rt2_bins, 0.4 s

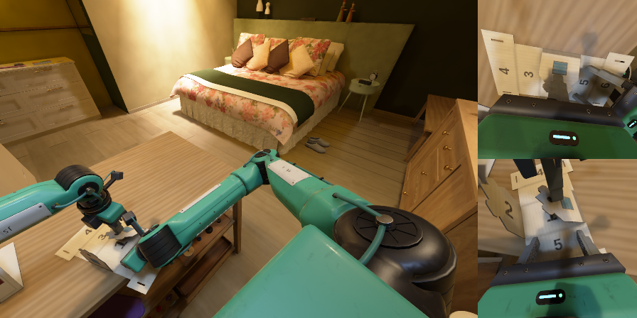R 509 26 17, 62 31 -72, 44 -90 0, 78. L 582 48 56, 1 0 -100, -85 -53 0, 0. Base. Camera 120 -54 579, 59 -49 -64, -64 -77 0

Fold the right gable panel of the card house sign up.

0 128 128 128 128 128 128 74 124 134 105 129 129 128 255 128 128 128
